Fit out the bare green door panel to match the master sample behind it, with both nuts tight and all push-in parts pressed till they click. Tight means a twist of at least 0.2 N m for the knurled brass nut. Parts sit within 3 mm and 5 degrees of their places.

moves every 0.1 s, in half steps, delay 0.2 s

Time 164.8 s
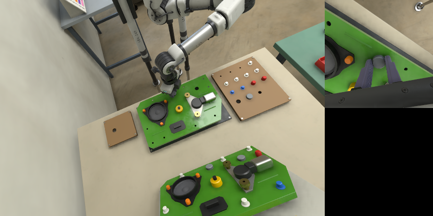C565 R481669342500600500542500591026e554597395

hold
hold
R501492502500500500504
R503472501
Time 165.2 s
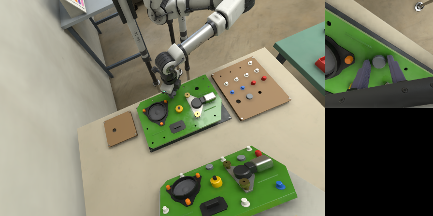C565 R481668342500600500542500591036e554597395

R517456496
R548450493
R580456491
R601470490
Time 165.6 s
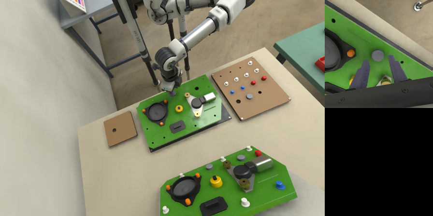C565 R486660341500600500542501591040e555594400

R608486487
R610494486
R611498488
R611502488
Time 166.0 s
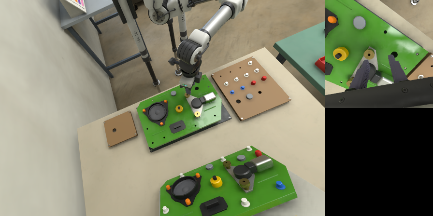C565 R509656338499600500542500591040e560595414

R613506487
R613510487
R611514488
R611518488499500498500
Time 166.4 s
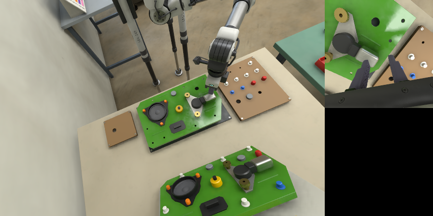C565 R534657336499600500542500591040e562599422

R609522489
R607528488
R599532488
R579538490
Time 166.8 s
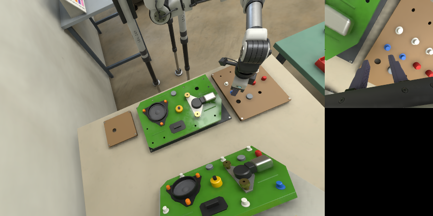C565 R558662333499600500542500591040e563604424

R557538492
R532532494
R512522497
R504512500
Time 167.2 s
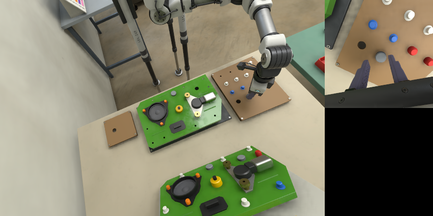C565 R570669332499600500542500591040e564607422

hold
hold
hold
R498512501
R497522502
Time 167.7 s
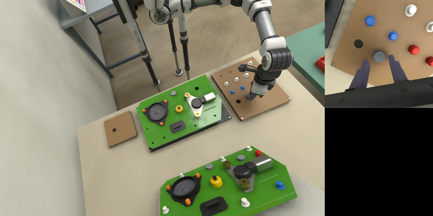C565 R571671332500600500542500591040e564609422

R497524502
R498520501500500500460
R501512502
R500506500
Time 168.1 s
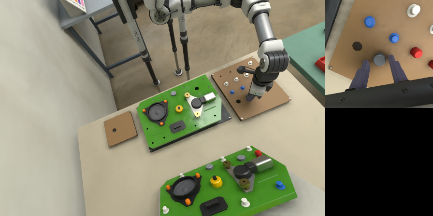C565 R571675332500600500542500591040e564611422

hold
hold
R500500500
hold
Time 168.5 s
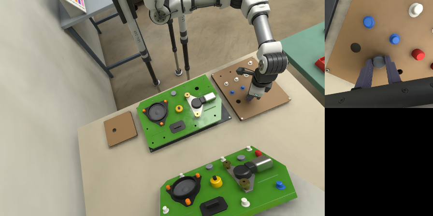C565 R571676332500600500542500591026e564612422

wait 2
R500480500
R494460502
R469446508
R439444513
R416448518
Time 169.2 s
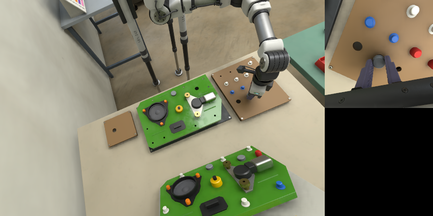C565 R571672332500600500542500591025e564609422

R405454523
R399462524
R396468524
R394472523
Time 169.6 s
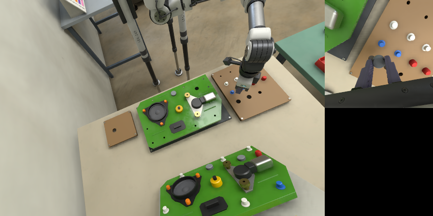C565 R554661336500600500542500591025e563602426

R394478523
R394488523
R396498524
R415512519
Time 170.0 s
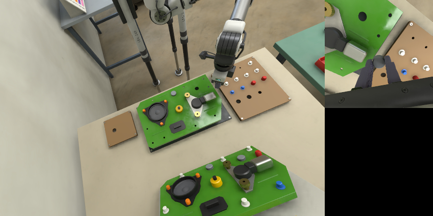C565 R532655341500600500542500591025e562597426

R436526515
R462530508501500502500
R485526503
R496514500
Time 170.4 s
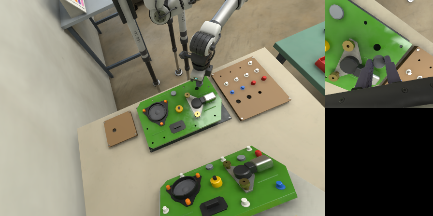C565 R512658346500600500542500591025e562596421

hold
hold
hold
R502514499
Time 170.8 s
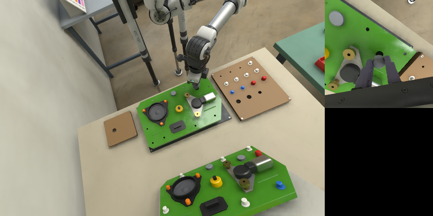C565 R511660346500600500542500591025e562597421

R503528501
R501532502
R501528502
R500524500
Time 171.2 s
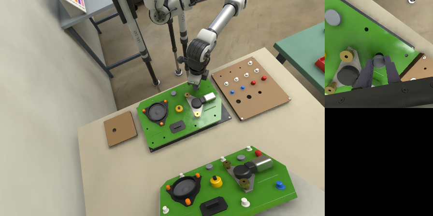C565 R511665346500600500542500591026e562599421

R502522499
R502526499
R502530499
hold
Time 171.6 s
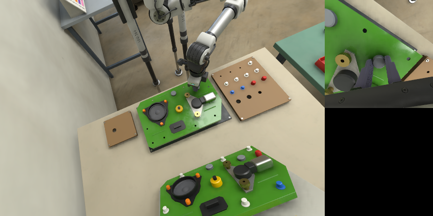C565 R511668346500600500542500591026e562601420

hold
R502510499
R502500499
R502498499
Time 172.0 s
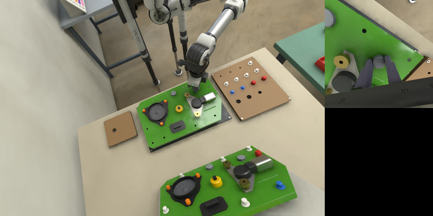C565 R511668346500600500542500591026e562601420

hold
hold
R502498499500500500510
hold
hold
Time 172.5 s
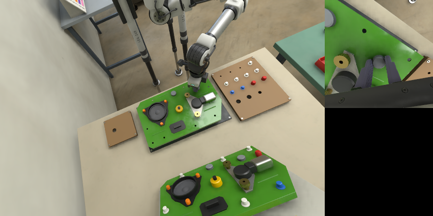C565 R511668346500600500542500591026e562601420

R500498500
R500488500
R502470499
R524462501500500500496
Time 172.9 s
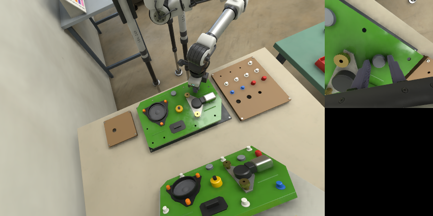C565 R511667346500600500542500591036e562600420

R563466505
R593476507
R606488506
R610498505
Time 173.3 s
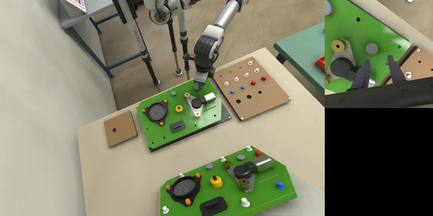C565 R520661347499600500542500591036e562598425

R611504507499500498500
R612508508
R612512508
R611516507
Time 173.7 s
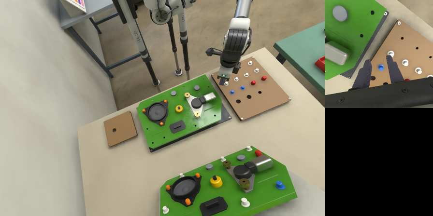C565 R544660348499600500542501591032e563600436

R609520506
R599524505
R581526505
R559524503
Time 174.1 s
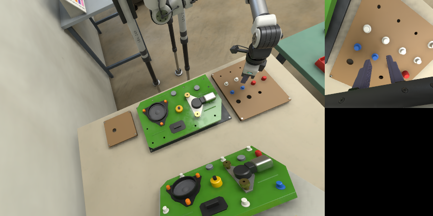C565 R568664350499600500542500591032e564604440

R533522500
R516516499
hold
hold
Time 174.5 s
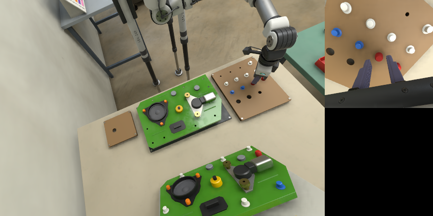C565 R579669350499600500542500591032e564607439

hold
hold
R499518498
R498532497
R498532497
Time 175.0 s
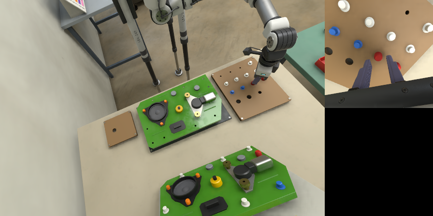C565 R580670350500600500542500591032e564608439

R500524500500500500468
R501514502
hold
hold
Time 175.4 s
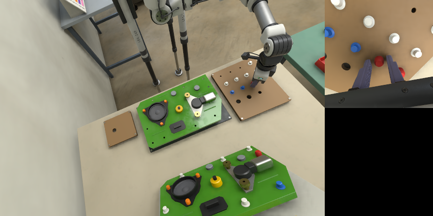C565 R579676350500600500542500591032e565611439

hold
hold
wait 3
R500482500
R496462498
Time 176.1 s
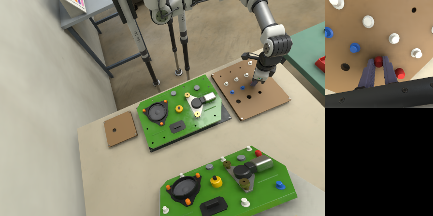C565 R579676350500600500542500591018e565611439

R482444490
R464434481
R442440466
R423456454
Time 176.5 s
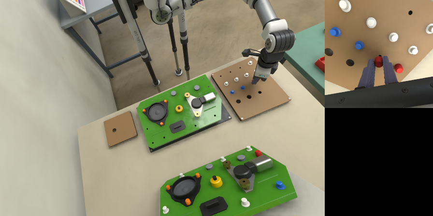C565 R577667348500600500542500591018e564605438

R414468448
R412474448
R412480448
R409484447
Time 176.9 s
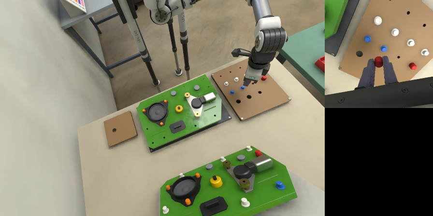C565 R563658340500600500542500591018e564601431

R409488447
R410490446
R410492446
R409494447
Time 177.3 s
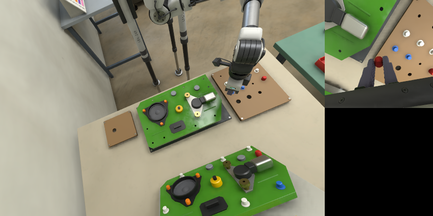C565 R540654327500600500542500591018e560597413

R409496447
R410498446
R410498446
R410500446
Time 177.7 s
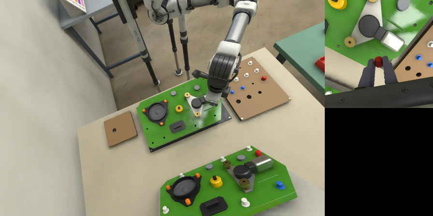C565 R523653317500600500542500591018e556596401

R409502447
R409504447
R410506446
R410508446
